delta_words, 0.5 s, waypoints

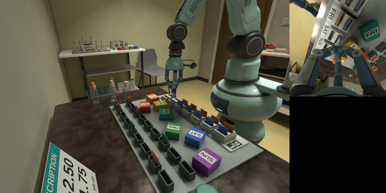R 139 255 703, 0 100 0, -91 0 -42, 0, tips 0 -8 147, 6 5 146, -6 5 147. Base. Camera 376, -1 40 92, 100 3 0

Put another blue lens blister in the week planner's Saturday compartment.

R left 1 down 19 near 1 cw 1t500510495i489492493m512492492
